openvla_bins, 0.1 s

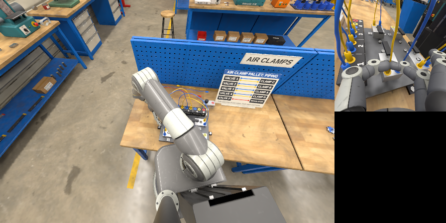R 3 21 915, 81 59 7, -43 66 -61, 0, tips 0 -12 158, 30 101 173, 0 6 161, -30 101 173. Base. Camera 890, 0 -52 -85

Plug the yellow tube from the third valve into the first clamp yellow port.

128 128 128 128 128 128 40 128 124 128 128 130 127 128 135 130 128 129 127 128 128 128
